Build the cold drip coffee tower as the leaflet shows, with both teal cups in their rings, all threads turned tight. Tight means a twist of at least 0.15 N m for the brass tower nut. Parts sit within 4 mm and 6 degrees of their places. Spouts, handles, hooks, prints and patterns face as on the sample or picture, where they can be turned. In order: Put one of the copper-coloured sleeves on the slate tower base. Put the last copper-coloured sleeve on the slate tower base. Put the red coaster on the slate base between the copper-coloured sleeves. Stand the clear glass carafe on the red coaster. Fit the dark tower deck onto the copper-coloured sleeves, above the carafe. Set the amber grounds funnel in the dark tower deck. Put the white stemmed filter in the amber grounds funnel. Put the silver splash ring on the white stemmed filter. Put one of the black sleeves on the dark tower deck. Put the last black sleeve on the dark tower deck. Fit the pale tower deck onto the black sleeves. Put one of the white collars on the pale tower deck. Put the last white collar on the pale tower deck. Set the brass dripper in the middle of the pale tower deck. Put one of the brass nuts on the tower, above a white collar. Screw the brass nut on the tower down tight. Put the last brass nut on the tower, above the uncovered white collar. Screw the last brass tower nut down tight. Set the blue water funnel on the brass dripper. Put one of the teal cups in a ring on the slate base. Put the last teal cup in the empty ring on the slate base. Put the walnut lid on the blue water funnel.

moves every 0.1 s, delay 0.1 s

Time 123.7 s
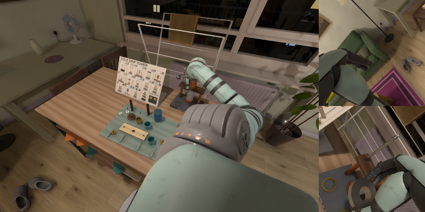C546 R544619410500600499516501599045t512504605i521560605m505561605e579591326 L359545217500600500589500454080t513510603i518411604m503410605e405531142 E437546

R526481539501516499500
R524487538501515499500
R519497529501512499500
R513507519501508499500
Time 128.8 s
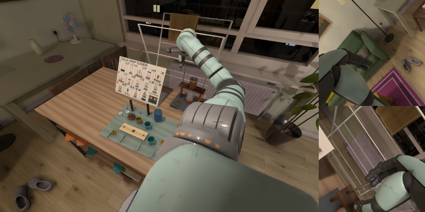C546 R531598426501600501520499598035t513514605i520561606m505561606e567579346 L359545217500600500589500454080t513510603i518411604m503410605e405531142 E437546

R451512488500486501500t500502500i500499500m501500500
R452515488500486501500t500502500i500499500m500499500
R453517488499486501500t500507499i500498499m500498499
R453519488499486501500t500501500i500500499m500501500
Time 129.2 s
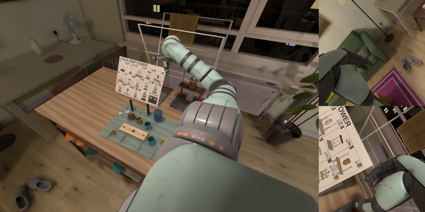C546 R509604421501600500499500600031t513516605i520559606m505559605e561582348 L359545217500600500589500454080t513510603i518411604m503410605e405531142 E437546

R454521488500486501500t500501500i500501500
R455522488500487501500
R455523488500487501500
R456525489500487501500
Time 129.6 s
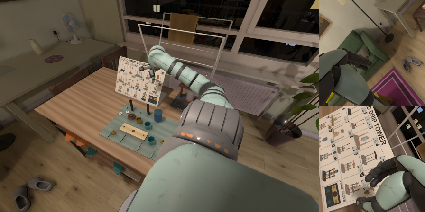C546 R489614417501600500479500598029t513518604i520560605m505560605e553586351 L359545217500600500589500454080t513510603i518411604m503410605e405531142 E437546

R457526489500487501500
R458527489500487501500
R459529489500488501500
R460530489500488501500
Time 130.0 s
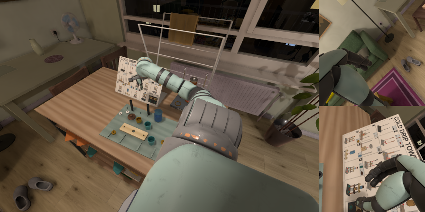C546 R470626413501600500461500592029t513518604i520560605m505560605e543592351 L359545217500600500589500454080t513510603i518411604m503410605e405531142 E437546

R463530490500489501500
R472527492500492501500
R482522494501494501500
R491514497
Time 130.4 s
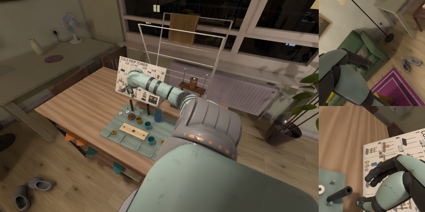C546 R456638409501600500448500586029t513518604i520560605m505560605e532598350 L359545216500600500589500454080t513510603i518411604m503410605e406531142 E437546

R497507498500499501500
hold
hold
R500499499
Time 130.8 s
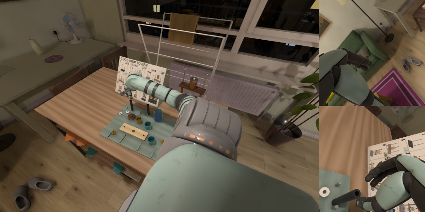C546 R454641409500600500447500585029t513518604i520560605m505560605e530600349 L359545216500600500589500454080t513510603i518411604m503410605e406531142 E437546

hold
R500500499
R501505500
R501512500
R501516500
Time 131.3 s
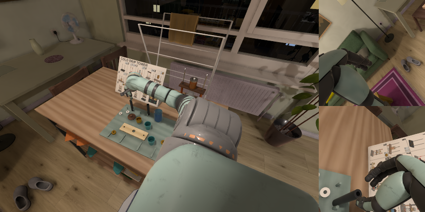C546 R454643409500600500447500585029t513518604i520560605m505560605e530600349 L359545217500600500589500454080t513510603i518411604m503410605e406531142 E437546

R500516499
R500512499
R501506499
R501501499
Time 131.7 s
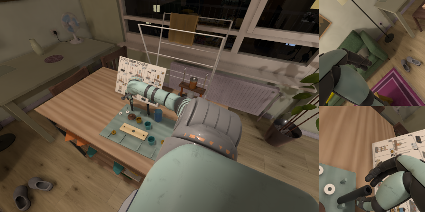C546 R454650409500600500447500585029t513518604i520560605m505560605e528602348 L359545216500600500589500454080t513510603i518411604m503410605e406531142 E437546

hold
hold
Rt500505500i500495500m500495500
hold
Rt500505500i500495500m500495500
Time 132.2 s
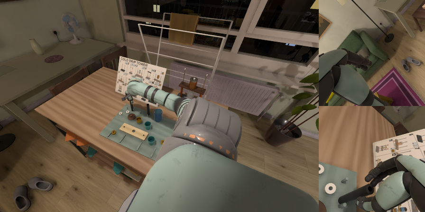C546 R454651409500600500447500585027t513519604i520559605m505559605e528602348 L359545216500600500589500454080t513510603i518411604m503410605e406531142 E437546

Rt500504500i500495500m500495500
Rt500504500i500495500m500495500
Rt500504500i500495500m500495500
Rt500504500i500495500m500495500
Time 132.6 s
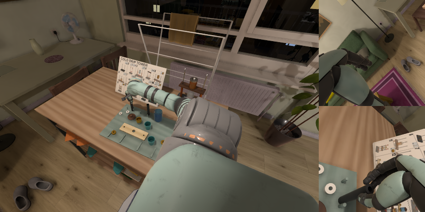C546 R454651409500600500447500585015t513525605i520552605m505553605e528602348 L359545216500600500589500454080t513510603i518411604m503410605e406531142 E437546

Rt499500500i500495500m500499500
Rt500503499i500499499m500499499
Rt500508497i499498498m500497498
Rt501512497i499497499m500495498
